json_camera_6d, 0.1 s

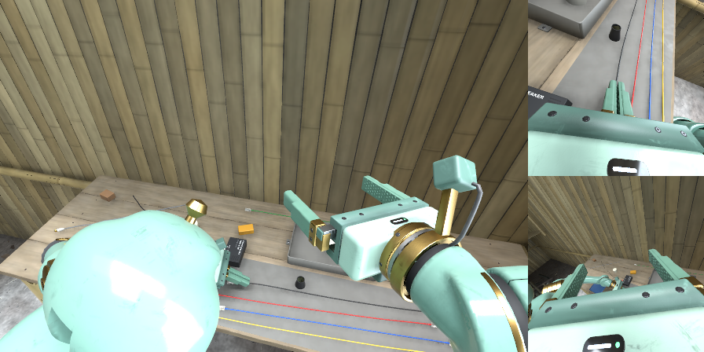R 90 23 382, -37 -40 84, 93 -15 34, 110. L -57 313 880, 82 49 30, -7 61 -79, 2. Camera 823, -1 -79 -62
{"right": {"position": [0.090, 0.023, 0.382], "rotation": [0.009, -0.905, -0.426, 0.928, -0.151, 0.341], "gripper": 0.110}, "left": {"position": [-0.057, 0.313, 0.880], "rotation": [0.570, -0.626, -0.532, -0.069, 0.609, -0.790], "gripper": 0.002}}

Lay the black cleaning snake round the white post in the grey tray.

{"right": {"position": [0.090, 0.023, 0.382], "rotation": [0.009, -0.905, -0.426, 0.928, -0.151, 0.341], "gripper": 0.110}, "left": {"position": [-0.039, 0.277, 0.860], "rotation": [0.570, -0.626, -0.532, -0.070, 0.609, -0.790], "gripper": 0.000}}
